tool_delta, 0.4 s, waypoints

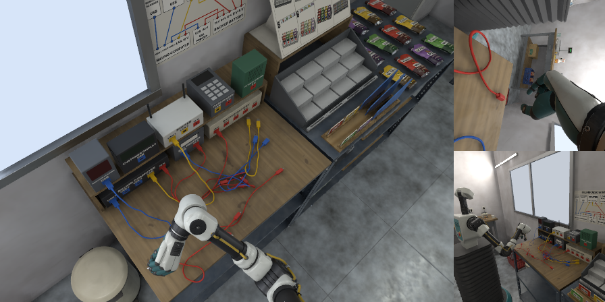R -169 1046 215, -70 71 -7, 10 1 -99, 14, tips 15 27 124, 15 67 125, 7 44 74, -10 40 66, -21 39 59. Base. Camera 1967, 4 86 51, 100 -5 0

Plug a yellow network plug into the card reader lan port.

R502498498500500500501t500500500i500500500m500500500r500500500l499500500 B487449498
